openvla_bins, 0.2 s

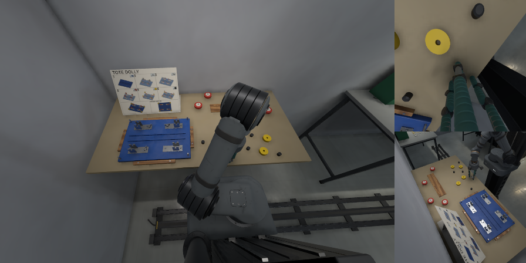R 176 142 771, 0 57 82, 97 20 -14, 53. Base. Camera 734, 0 -56 -83

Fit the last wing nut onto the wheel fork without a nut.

128 128 128 128 127 126 26 128 128 128
